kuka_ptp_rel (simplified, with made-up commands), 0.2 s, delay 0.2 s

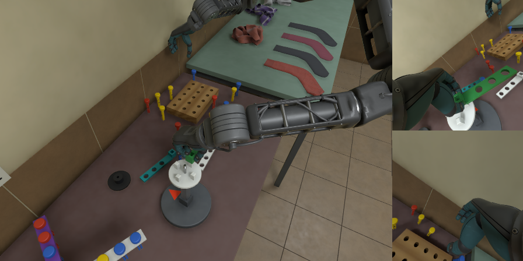R joints -30 12 -28 135 -41 -97 77, 282 -210 248, 0 0 -100, 57 -82 0, 60, tips 15 9 124, 21 84 125, 4 84 125, -12 85 122. L joints 17 56 -32 96 84 -57 -50, 485 302 251, -1 0 -100, -46 89 0, 18, tips 15 -31 124, 23 -64 125, 5 -64 125, -10 -43 56. Torso joints 571. Base. Camera 668 667 797, -32 -59 -74, -89 46 2

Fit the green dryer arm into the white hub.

R: PTP_REL {A1 -0.05, A2 -0.01, A3 -0.06, A4 0.00, A5 -0.04, A6 0.00, A7 0.05}
R: GRIP(59.7)
L: PTP_REL {A1 0.72, A2 -1.08, A3 -0.47, A4 -1.94, A5 0.90, A6 -1.36, A7 -1.78}
L: GRIP(3.5)
